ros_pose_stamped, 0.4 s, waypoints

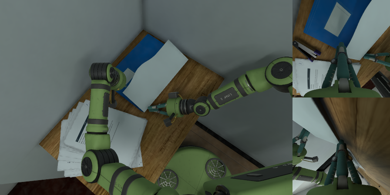R 433 199 764, 30 82 -49, -17 -46 -87, 2. L 548 297 823, 20 -22 -95, 16 -95 25, 2. Camera 190 265 1589, 34 -6 -94, -22 -98 -1
right_pose: {position: {x: 0.4333, y: 0.1995, z: 0.7645}, orientation: {x: -0.850, y: 0.150, z: -0.087, w: 0.497}}
right_gripper: {position: 0.0018}
left_pose: {position: {x: 0.5485, y: 0.2974, z: 0.8232}, orientation: {x: 0.984, y: 0.090, z: 0.092, w: 0.120}}
left_gripper: {position: 0.0018}

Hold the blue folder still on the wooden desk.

right_pose: {position: {x: 0.4362, y: 0.2021, z: 0.7596}, orientation: {x: -0.854, y: 0.148, z: -0.086, w: 0.492}}
right_gripper: {position: 0.0003}
left_pose: {position: {x: 0.5428, y: 0.2922, z: 0.8272}, orientation: {x: 0.985, y: 0.088, z: 0.080, w: 0.123}}
left_gripper: {position: 0.0001}
